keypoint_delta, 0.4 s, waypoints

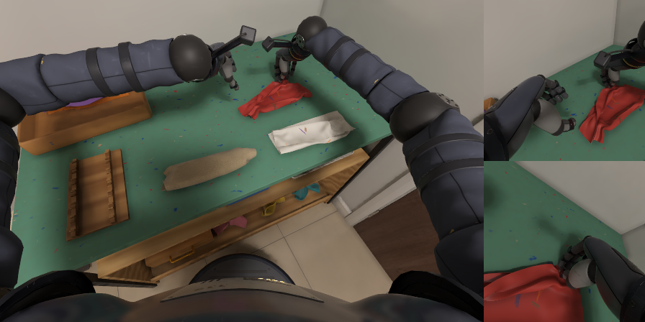R 132 466 622, -1 100 -4, -18 3 98, 0, tips 15 45 121, 21 55 124, 4 58 124, -13 55 121, -28 57 110. L -23 358 487, 37 89 26, 20 20 -96, 42, tips 15 -18 125, 21 -76 125, 4 -75 125, -12 -76 122, -27 -78 109. Base. Head 0 58. Camera 1260, 0 85 53, 100 0 0

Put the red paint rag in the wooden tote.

R500497500503499483497500518t500483503i500511501m500510501r500507500l500507500 L500500500501501496499499504t500500500i500500500m501500500r500500500l500500500 B500500500 E501500
